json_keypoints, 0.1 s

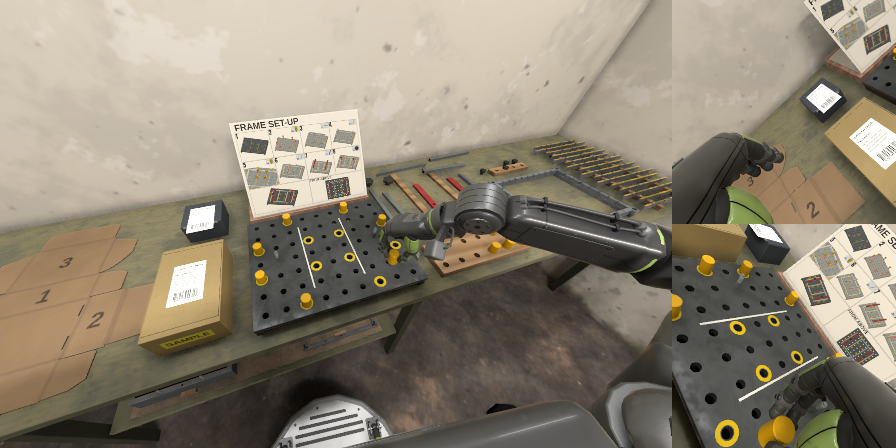R 397 -208 962, 0 0 -100, 79 61 0, 17, tips 15 31 124, 24 62 125, 5 63 125, -10 43 56, -22 42 51. L 302 431 1179, 0 0 -100, -100 0 0, 96, tips 15 12 123, 21 -106 124, 4 -106 125, -13 -107 122, -28 -104 102. Base. Head -10 45. Camera 100 -14 1390, 70 -12 -71, -18 -98 0
{"right": {"points": [396.8, -207.8, 1082.3, 382.2, -218.9, 962.3, 411.4, -196.2, 962.3], "thumb": [14.6, 30.8, 123.7], "index": [23.9, 62.4, 125.0], "middle": [5.4, 63.3, 124.8], "ring": [-10.2, 42.6, 55.8], "little": [-22.0, 42.1, 50.6]}, "left": {"points": [301.7, 430.5, 1298.6, 243.7, 430.6, 1178.6, 359.7, 430.7, 1178.6], "thumb": [15.1, 12.0, 123.1], "index": [21.1, -105.7, 124.2], "middle": [4.0, -106.2, 125.3], "ring": [-12.5, -106.9, 121.5], "little": [-28.1, -104.4, 102.2]}, "base": [0.0, 0.0, 0.000], "head": [-0.176, 0.784]}

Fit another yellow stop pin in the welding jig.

{"right": {"points": [390.0, -185.2, 1055.7, 381.4, -192.3, 935.7, 398.4, -177.9, 935.7], "thumb": [15.3, 44.8, 119.7], "index": [22.5, 55.7, 123.1], "middle": [5.4, 55.9, 121.9], "ring": [-10.6, 42.1, 56.1], "little": [-21.6, 42.1, 50.5]}, "left": {"points": [301.9, 431.0, 1298.3, 244.0, 431.1, 1178.3, 360.0, 431.1, 1178.4]}, "head": [-0.175, 0.784]}
